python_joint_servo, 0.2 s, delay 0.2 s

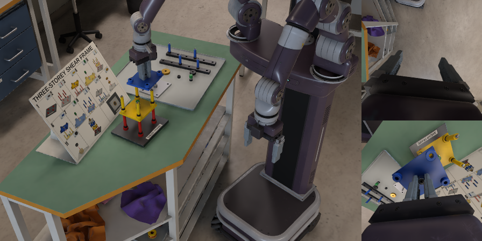R joints 29 24 29 91 0 35 66, 412 -381 1002, 0 0 -100, 100 -9 0, 16. L joints 4 29 11 102 0 38 -4, 462 213 1035, 0 0 -100, 0 100 0, 94. Torso joints 792. Base. Camera 1354 778 2031, -53 -55 -65, -70 71 -2
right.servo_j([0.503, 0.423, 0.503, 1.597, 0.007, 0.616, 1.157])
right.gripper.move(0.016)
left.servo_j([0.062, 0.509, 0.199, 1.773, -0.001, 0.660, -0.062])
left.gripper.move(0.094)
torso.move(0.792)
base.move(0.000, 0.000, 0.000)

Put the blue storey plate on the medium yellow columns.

right.servo_j([0.484, 0.446, 0.490, 1.565, 0.003, 0.631, 1.252])
right.gripper.move(0.000)
left.servo_j([0.063, 0.509, 0.199, 1.774, -0.001, 0.660, -0.062])
